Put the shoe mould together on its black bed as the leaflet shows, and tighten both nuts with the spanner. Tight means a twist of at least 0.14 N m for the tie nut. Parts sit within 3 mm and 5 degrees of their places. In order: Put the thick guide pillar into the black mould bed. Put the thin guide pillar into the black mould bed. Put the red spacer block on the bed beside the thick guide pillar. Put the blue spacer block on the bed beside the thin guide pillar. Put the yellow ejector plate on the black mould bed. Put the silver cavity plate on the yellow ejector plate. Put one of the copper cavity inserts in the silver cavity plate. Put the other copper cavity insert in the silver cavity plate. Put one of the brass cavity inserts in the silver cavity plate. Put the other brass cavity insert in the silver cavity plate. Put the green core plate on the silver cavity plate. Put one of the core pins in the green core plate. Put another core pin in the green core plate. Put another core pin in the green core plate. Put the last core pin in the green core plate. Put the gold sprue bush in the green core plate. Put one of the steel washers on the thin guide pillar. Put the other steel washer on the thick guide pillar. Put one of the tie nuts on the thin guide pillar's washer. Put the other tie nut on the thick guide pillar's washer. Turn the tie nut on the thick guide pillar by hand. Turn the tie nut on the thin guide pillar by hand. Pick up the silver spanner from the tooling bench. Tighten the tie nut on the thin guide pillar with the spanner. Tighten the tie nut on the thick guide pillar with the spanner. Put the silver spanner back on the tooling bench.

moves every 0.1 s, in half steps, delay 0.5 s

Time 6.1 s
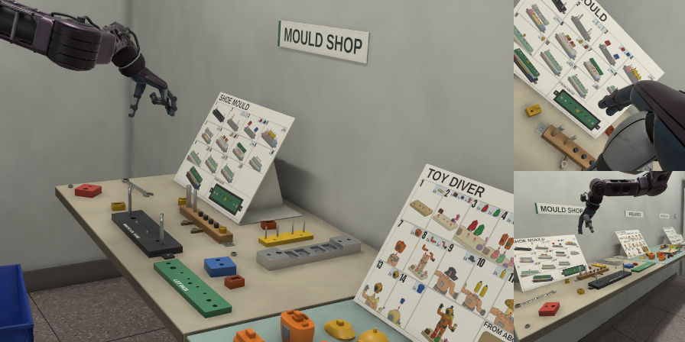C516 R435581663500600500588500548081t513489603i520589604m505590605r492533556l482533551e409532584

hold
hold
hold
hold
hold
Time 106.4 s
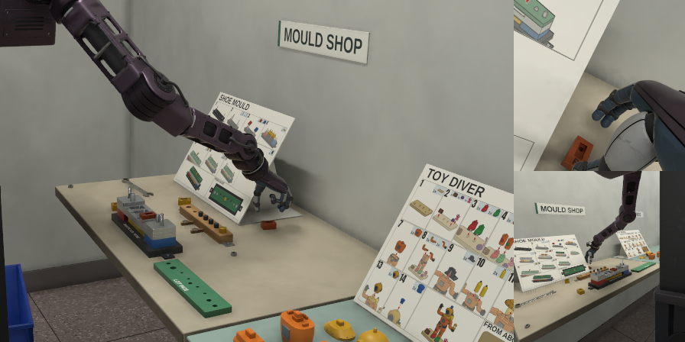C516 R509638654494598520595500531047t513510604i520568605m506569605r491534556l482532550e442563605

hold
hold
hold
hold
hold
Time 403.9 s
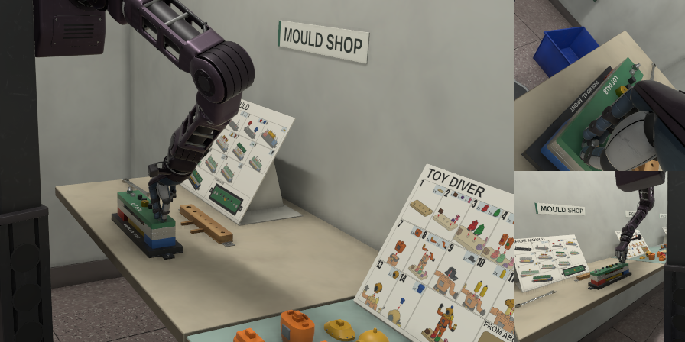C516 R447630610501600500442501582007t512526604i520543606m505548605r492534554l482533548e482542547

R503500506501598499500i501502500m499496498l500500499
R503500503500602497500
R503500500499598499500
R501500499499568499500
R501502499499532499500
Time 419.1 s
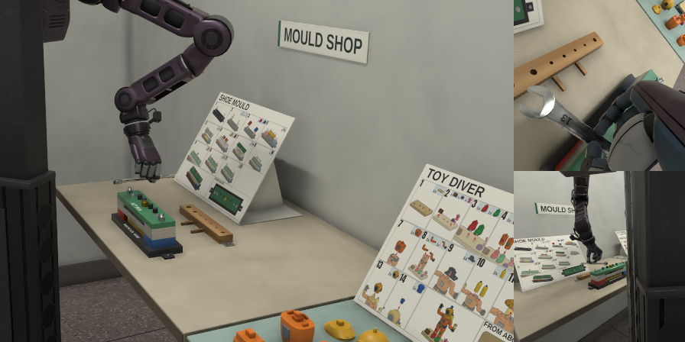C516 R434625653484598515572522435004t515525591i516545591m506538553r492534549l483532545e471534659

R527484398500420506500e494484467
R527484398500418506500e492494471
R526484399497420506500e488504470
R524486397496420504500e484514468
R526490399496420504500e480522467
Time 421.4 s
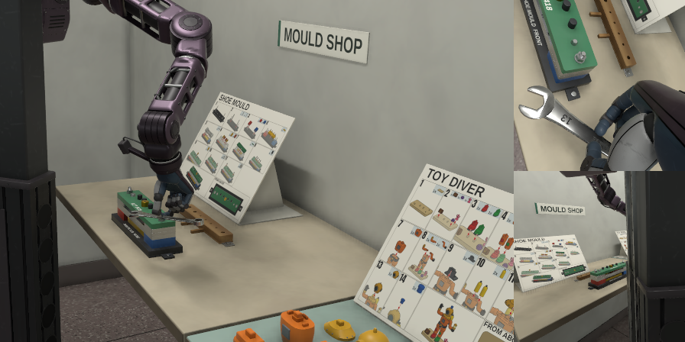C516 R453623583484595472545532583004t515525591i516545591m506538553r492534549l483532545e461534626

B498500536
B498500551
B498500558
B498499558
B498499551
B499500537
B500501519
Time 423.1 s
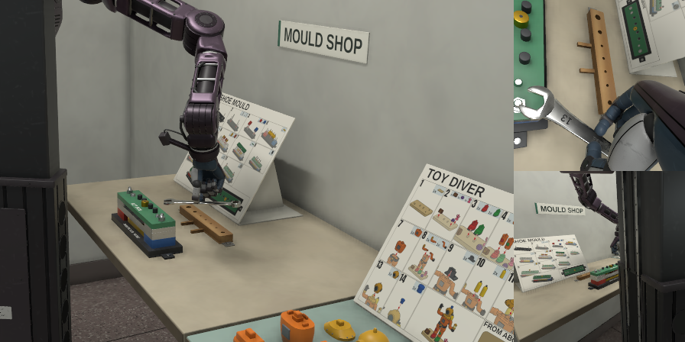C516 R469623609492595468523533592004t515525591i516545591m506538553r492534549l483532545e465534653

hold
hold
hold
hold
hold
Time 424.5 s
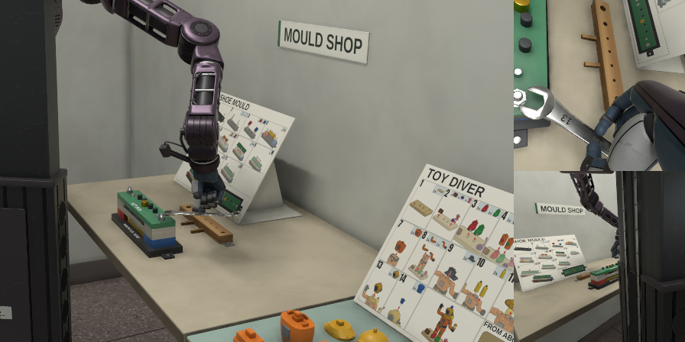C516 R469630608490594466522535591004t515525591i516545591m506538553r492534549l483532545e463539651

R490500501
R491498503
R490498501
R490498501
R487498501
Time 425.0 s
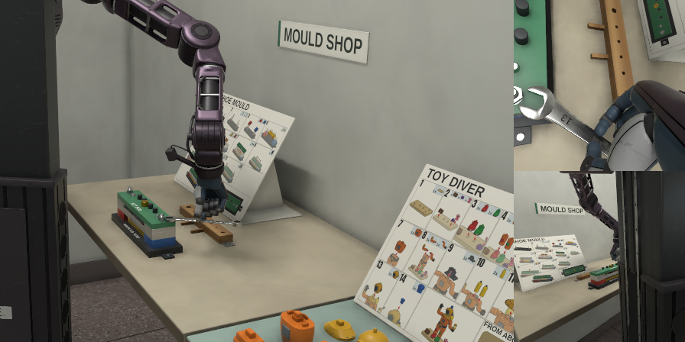C516 R469633608487591461521541588004t515525591i516545591m506538553r492534549l483532545e462540652

R487498501
R487498501
R484498501
hold
hold
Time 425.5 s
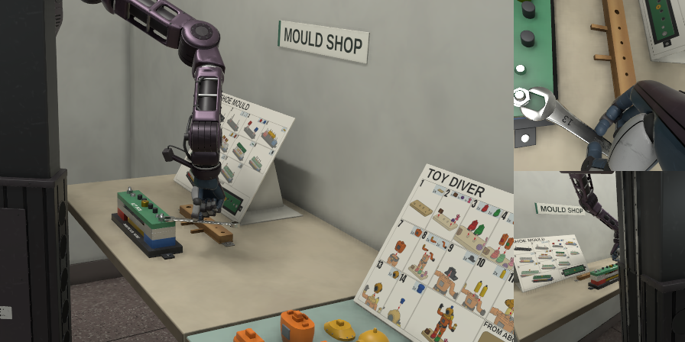C516 R468633608487591461521541589004t514525591i516545591m506538553r492534549l483532545e463540653

hold
hold
hold
hold
hold
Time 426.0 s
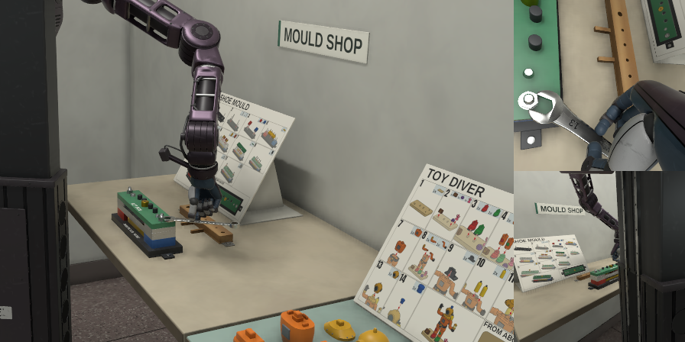C516 R466633608487591461522541589004t514525591i516546591m506538553r492534549l483532545e463540653

hold
R501496501
R507496502
R511496503
R513498505
R513496505
R511494503
R507490502
R501486501
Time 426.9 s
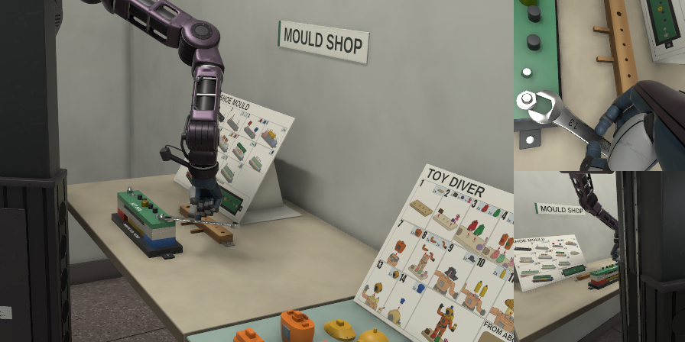C516 R467633608487591461522541588004t515525591i516546591m506538553r492534549l483532545e463540653

hold
R500494503
hold
hold
hold
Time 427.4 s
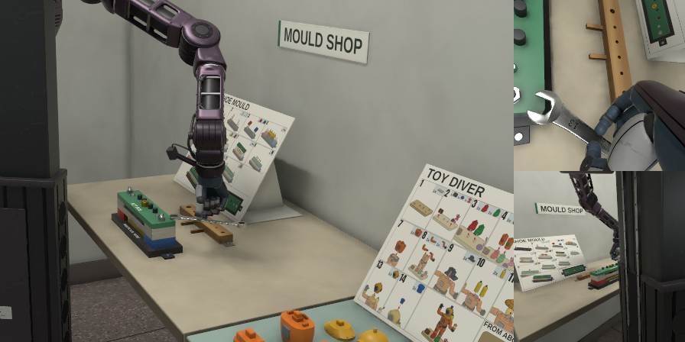C516 R470632609487591461521541588004t515525591i516546591m506538553r492534549l483532545e463539653

hold
hold
R496498504
hold
R497498503
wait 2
R489500500499500496500
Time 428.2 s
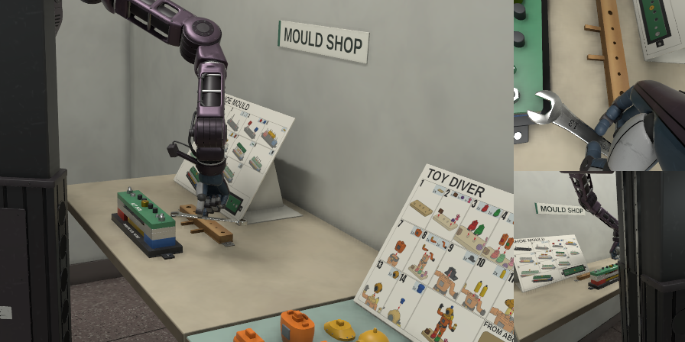C516 R470631609487591461521541588004t515525591i516546591m506538553r492534549l483532545e464538653

R480502499500500494500
R483504502500500494500
R491508503
R494506503
R493502501
R490500501
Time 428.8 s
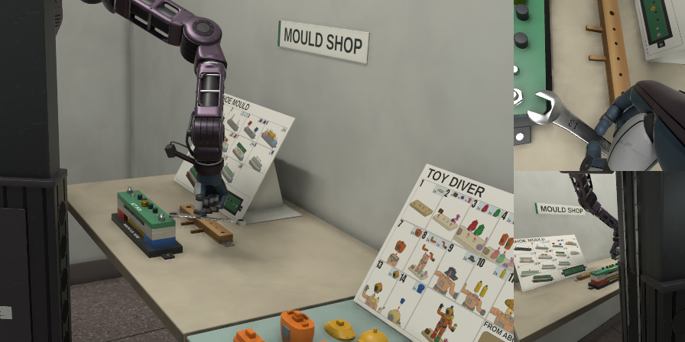C516 R468632609489591461522541588004t515525591i516546591m506538553r492534549l483532545e464538653

R490500501
R490498501
R490498501
R490498501
R491498503
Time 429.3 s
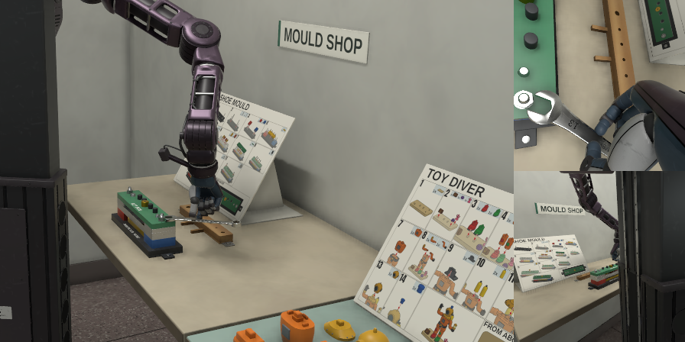C516 R467633608490591461523541589004t515525591i516546591m506538553r492534549l483532545e463539653

R491498503
R490498501
hold
hold
hold
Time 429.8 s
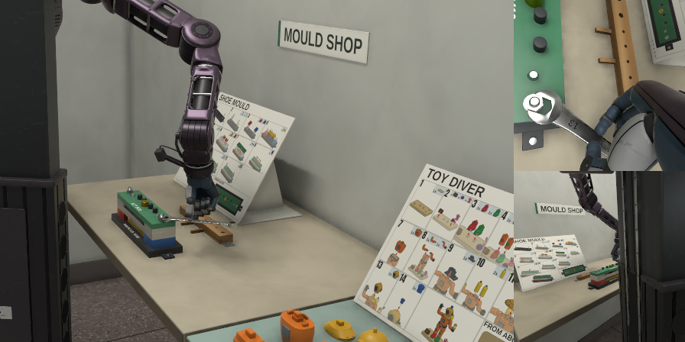C516 R465633608490591461523541588004t515525591i516546591m506538553r492534549l483532545e463539653

R499496501
R499496501500502500500
R497496494500514500500
R496498487500526500500
R495498483500532500500
R495498483500534500500
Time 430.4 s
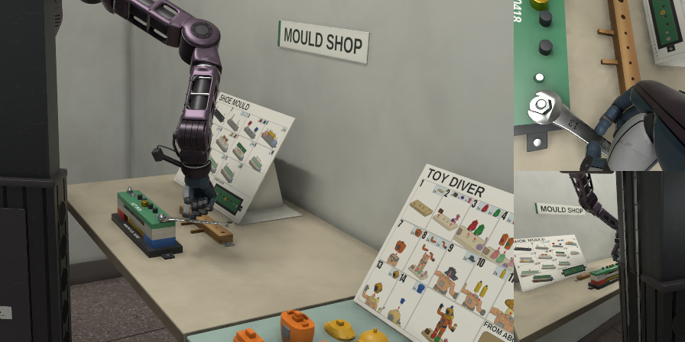C516 R464633608490591461523541588004t515525591i516546591m506538553r492534549l483532545e463539653

R493498484500534500500
R492498486501534499500
R491498484500534500500
R491498484500534500500
R489498486499532499500
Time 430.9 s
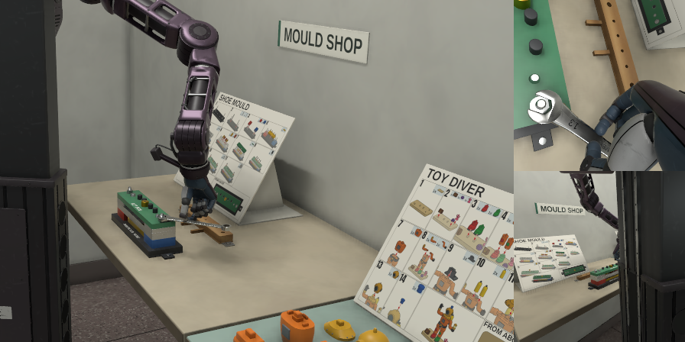C516 R463633605481591464541541582004t515525591i516546591m506538553r492534549l483532545e462540650

R489498486499530499500
R492498491500520500500
hold
hold
R493498496500514500500
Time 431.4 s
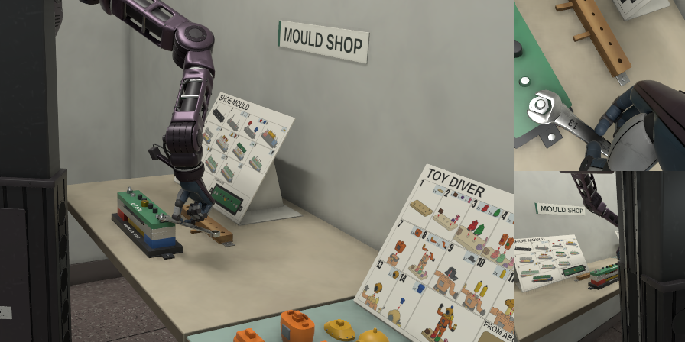C516 R461633601471592472564540566004t515525591i516546591m506538553r492534549l483532545e460541647

R486498488500530500500
R483500485500538500500
R482500487500540500500
R481498488500538500500
R482498490500536500500
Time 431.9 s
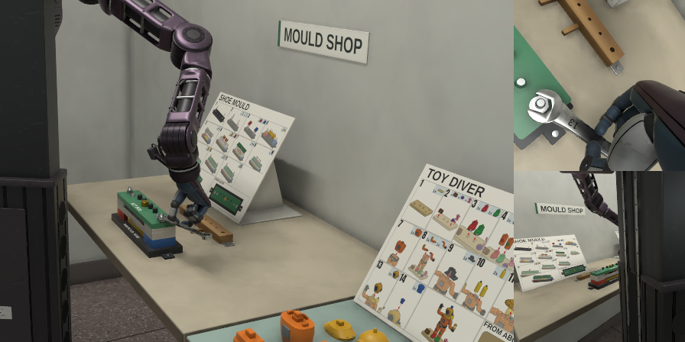C516 R459633599468592476572540557004t515525591i516546591m506538553r492534549l483532545e459542645

R486498494500522500500
hold
R499498501500502500500
hold
R499498501
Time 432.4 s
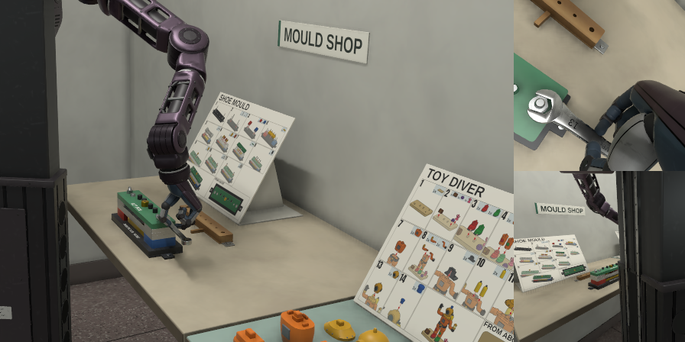C516 R455633596461592488586540530004t515525591i516546591m506538553r492534549l483532545e457542643

hold
R493498501499508499500
R486498497499522499500
R480498494500534500500
R478498494500538500500
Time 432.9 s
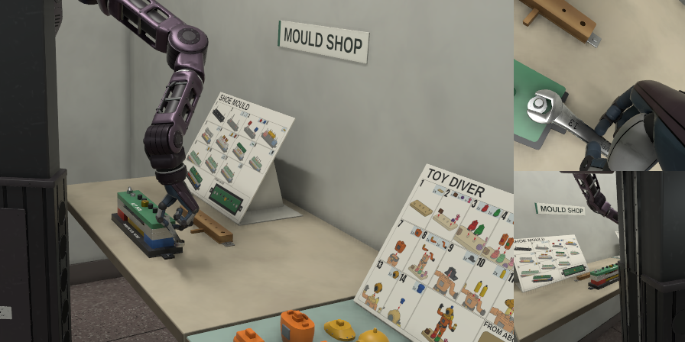C516 R454633595461592490588540526004t515525591i516546591m506538553r492534549l483532545e457542642

R476498495500538500500
R476500498500538500500e497506503
R480500499500530500500
hold
R496498501500504500500
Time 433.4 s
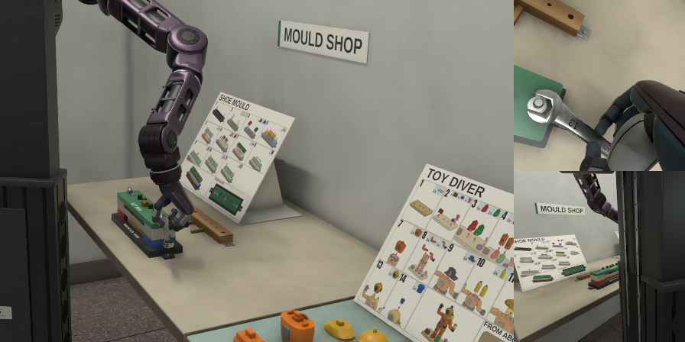C516 R451633594460592498591540508004t515525591i516546591m506538553r492534549l483532545e457542641

hold
hold
R493498501500512500500
R484498501500522500500
R482498501500528500500
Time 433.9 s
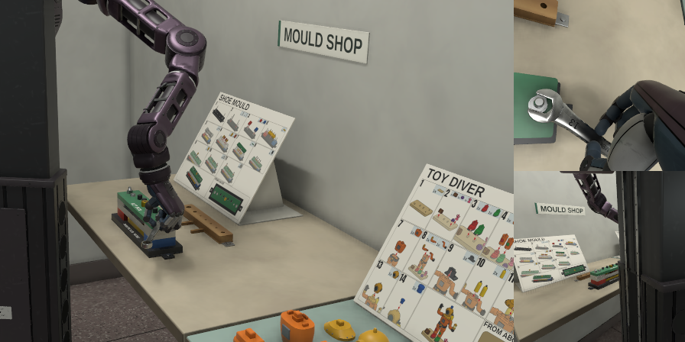C516 R448633594460592507591540489004t515525591i516546591m506538553r492534549l483532545e456543642

R483498502500528500500
R489498502500518500500
hold
hold
R501498501499492499500
R504498502499486499500
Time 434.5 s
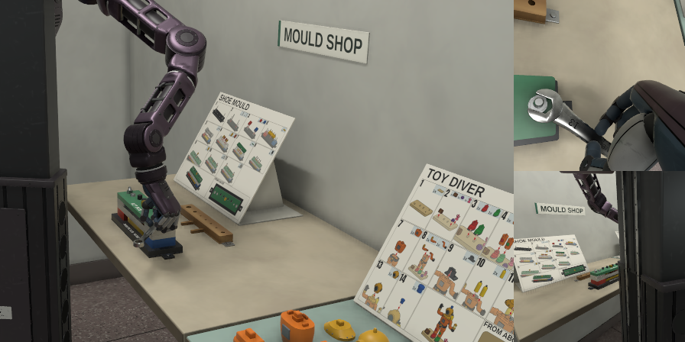C516 R445633594462591513588541475004t515525591i516546591m506538553r492534549l483532545e456543641

R504498502500488500500
hold
R499498499
R497496494
R499496490
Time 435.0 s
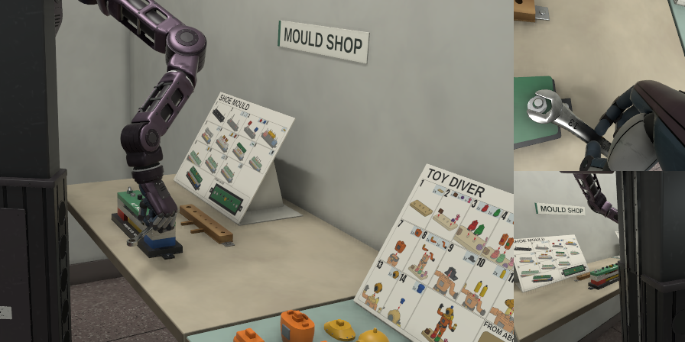C516 R445633594462592513588540473004t515525591i516546591m506538553r492534549l483532545e456543641

R499496487
R499496487
R498494489
R499482490
R500472492
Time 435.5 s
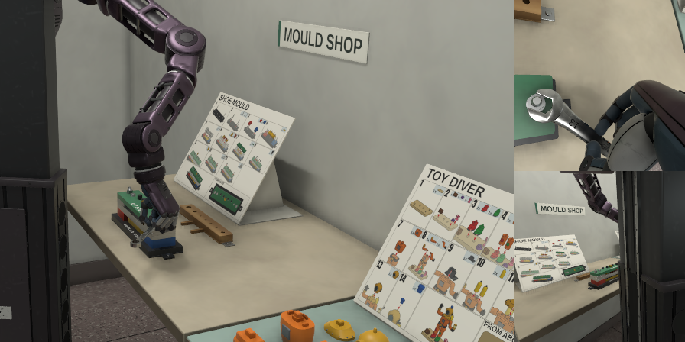C516 R446633593461591512588540476004t515525591i516546591m506538553r492534549l483532545e456543641

R500478497
R497490500
hold
hold
hold
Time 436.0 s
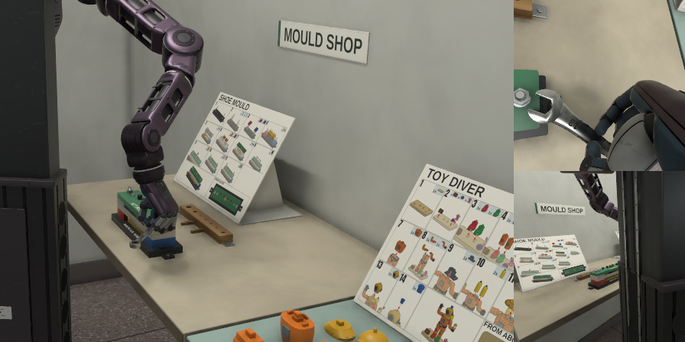C516 R446630590461591512588540476004t515525591i516546591m506538553r492534549l483532545e455542639

R505484506499492499500
R512470510499478499500
R525472518499458499500
R533482524499442496500
R542488527500430494500
R543492528500426494500
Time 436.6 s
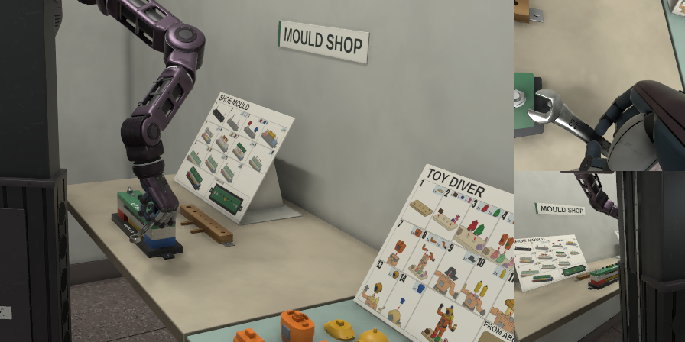C516 R446628589461591512589540477004t515525591i516546591m506538553r492534549l483532545e456541639

R544498530500422494500
R543506528500426494500
R535522522500440494500
R524536516500456497500
R511528512500476497500
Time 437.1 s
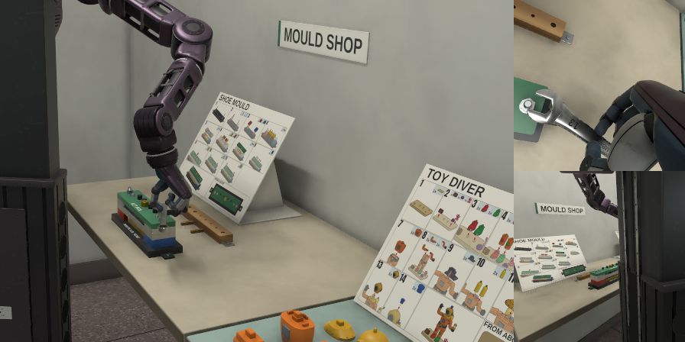C516 R454623593463593493591537519004t515525591i516546591m506538553r492534549l483532545e460537643

R501510504
hold
hold
R498498504500500500500
hold
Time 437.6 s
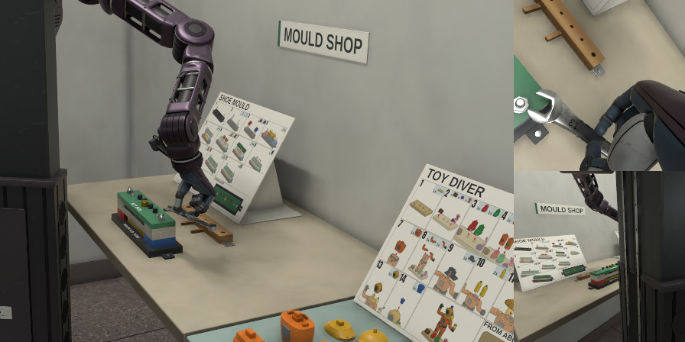C516 R464629598475594477569534563004t515525591i516546591m506538553r492534549l483532545e459540644

hold
hold
hold
hold
R497506503496498504500
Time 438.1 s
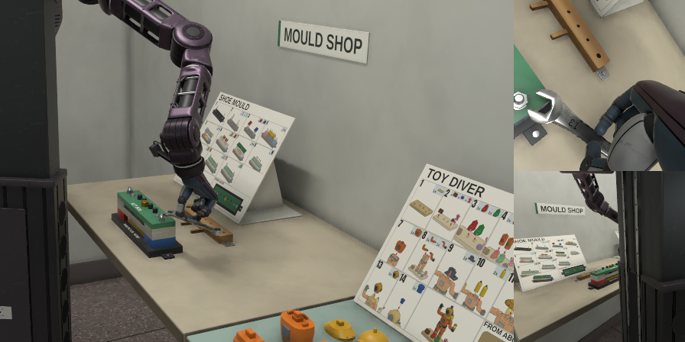C516 R464629598476594476569534564004t515525591i516546591m506538553r492534549l483532545e459540644

R497514503491496508500
R498516504
R496512504
R493506504
R491502505
R491500505
R491500505
R491498505
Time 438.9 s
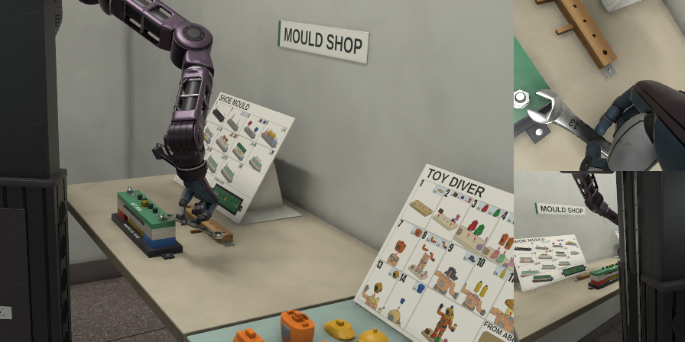C516 R464632599473592472566539564004t515525591i516546591m506538553r492534549l483532545e459542645

R491498505
R491498505
R491498505
R491498505
R491496505
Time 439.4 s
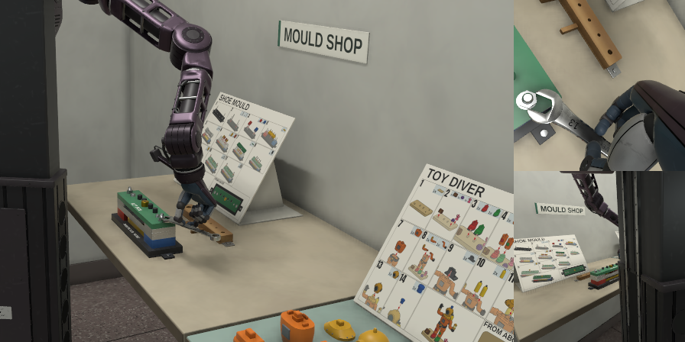C516 R462633599473592472566538564004t515525591i516546591m506538553r492534549l483532545e459542645

hold
hold
hold
R499500501
R497502500500502500500
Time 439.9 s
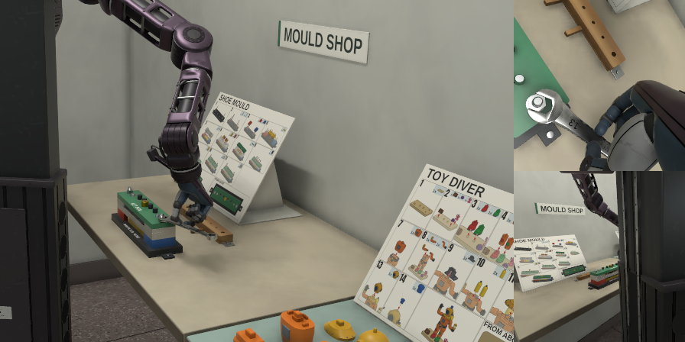C516 R461633600473592472566538564004t515525591i516546591m506538553r492534549l483532545e459541646

R494500497500512500500
R490498493499522499500
R488498490499528499500
R488498490500526500500
R492498494500516500500
hold
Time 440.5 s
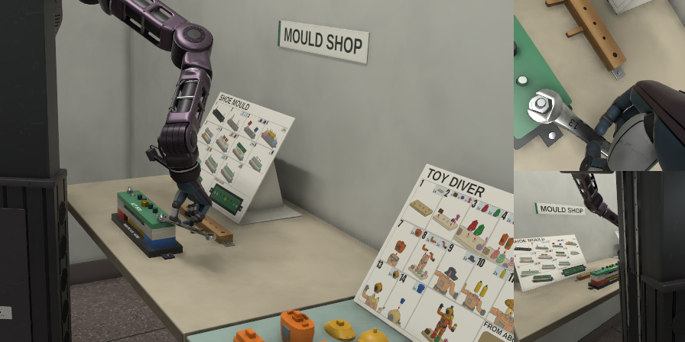C516 R460633600473592473567538563004t515525591i516546591m506538553r492534549l483532545e459542646

hold
hold
R490498495500514500500
R486498491500528500500
R482500490500534500500
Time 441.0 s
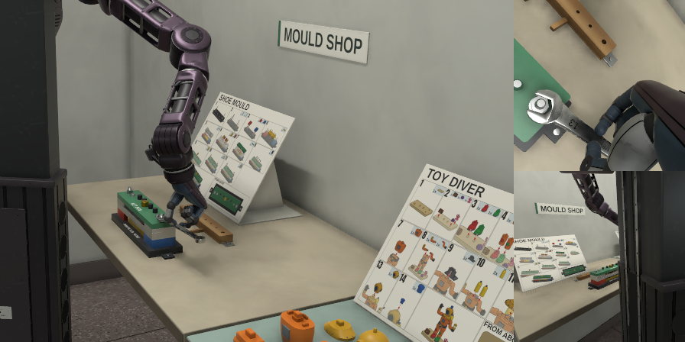C516 R458633598468592478578538550004t515525591i516546591m506538553r492534549l483532545e458542644

R483500491500530500500
R487498495500520500500
hold
hold
hold
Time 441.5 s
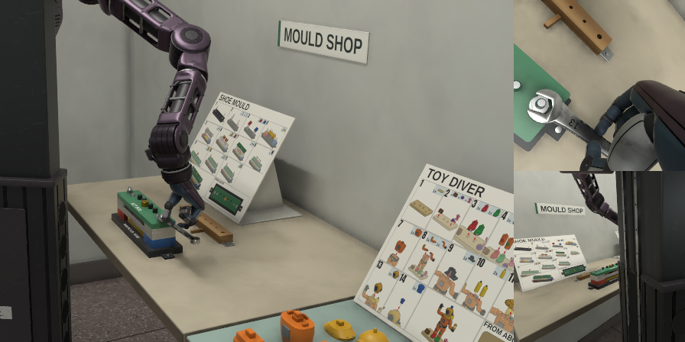C516 R457633597466592482583538539004t515525591i516546591m506538553r492534549l483532545e458542643

R501498504500492500500
R505498506500486500500
R504498504500488500500
hold
R500498500
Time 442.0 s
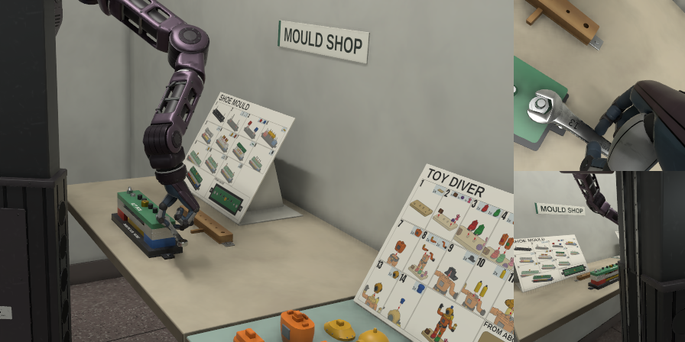C516 R455633596464592487588539529004t515525591i516546591m506538553r492534549l483532545e458542643

R503498497
R506498495
R509496492
R507496490
R507492490
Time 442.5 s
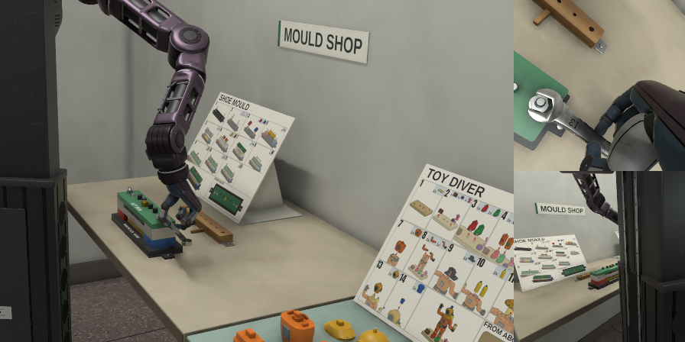C516 R456633596465592484585539535004t515525591i516546591m506538553r492534549l483532545e458542643

R504482493
R504472496
R501478499
hold
R499498501
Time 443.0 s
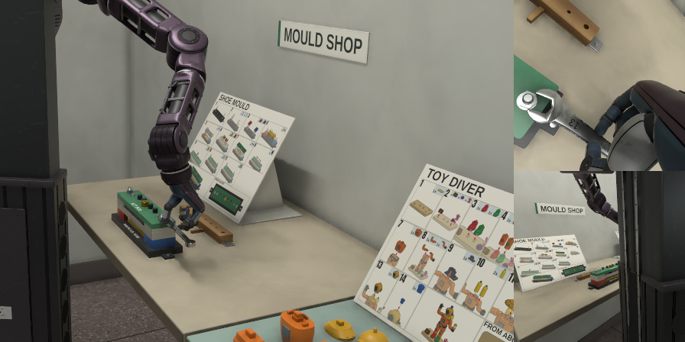C516 R458633594464592484585539535004t515525591i516546591m506538553r492534549l483532545e457542641

hold
hold
R497472506499504499500
R493448513499510499500
R481438532500532500500
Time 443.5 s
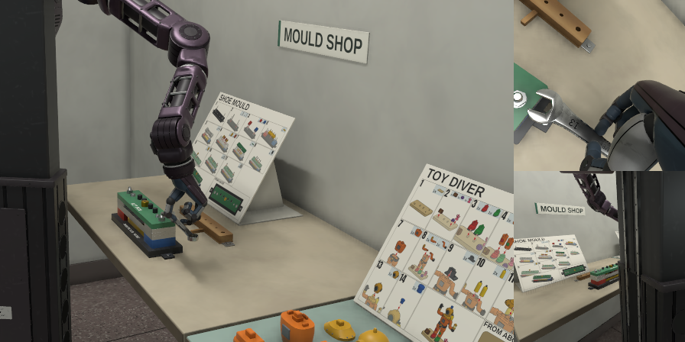C516 R459629593465592484585539535004t515525591i516546591m506538553r492534549l483532545e458540642

R469442551500556500500
R460456568501572499500
R455476572501578499500
R454494574500580500500
R454500574500580500500
R454504574500580500500
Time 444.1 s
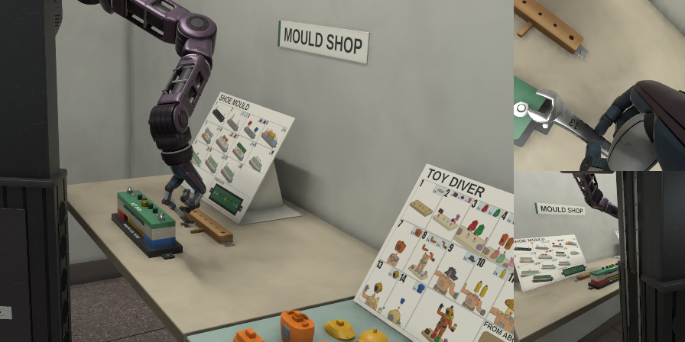C516 R456618598463592492591538515004t515525591i516546591m506538553r492534549l483532545e465531649

R455504572500580500500
R455504572500580500500
R457504571500578500500
R460506568500580500500
R464506567500580500500
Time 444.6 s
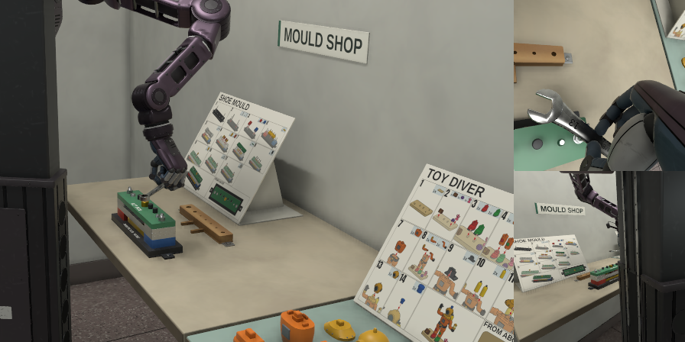C516 R446615616466593515583537457004t515525591i516546591m506538553r492534549l483532545e470524659

R467504564500580500500
R468504563500580500500
R471506563499580499500
R474506560499580501500
R477504557499580501500
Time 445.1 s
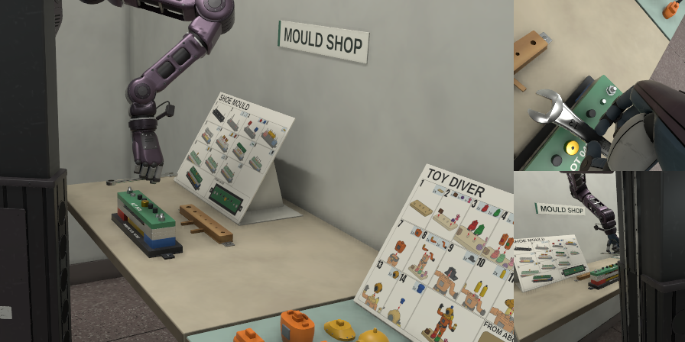C516 R435617636488593535527537411004t515525591i516546591m506538553r492534549l483532545e471521665

R480504555500578500500
R483504555500580500500
R486506552500580500500
R490506551499580501500
R493504548499578501500
